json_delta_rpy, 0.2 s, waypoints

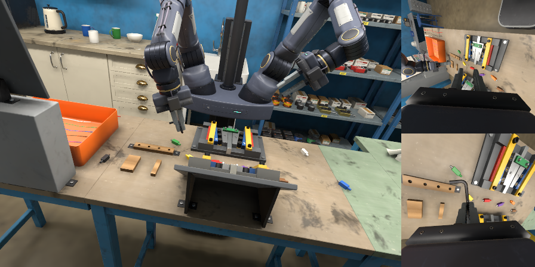R 552 -141 116, -1 30 -96, -36 89 28, 6. L 430 170 246, 6 -71 -70, -1 71 -71, 24. Base. Camera 1174 -26 487, -85 -6 -52, -14 99 10

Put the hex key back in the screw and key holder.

{"right": {"position": {"x": 25.3, "y": -25.3, "z": -13.2}, "rotation": {"roll": -6.8, "pitch": -4.6, "yaw": 23.1}, "grip": 0.00}, "left": {"position": {"x": 0.0, "y": 0.2, "z": 0.3}}}
